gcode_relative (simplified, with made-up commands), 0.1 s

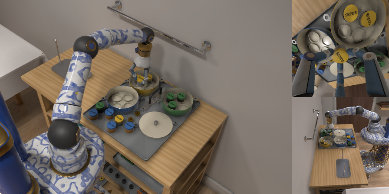R 610 83 133, -9 -1 -100, 51 -86 -4, 38, tips 0 -27 146, 23 13 146, -24 13 146. Base. Camera -269 -582 1121, 57 41 -71, 62 -78 5

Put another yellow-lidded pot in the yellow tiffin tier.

G91 G1 X7.1 Y8.8 Z-12.2 A0.0 B0.3 C-0.5 S22.6
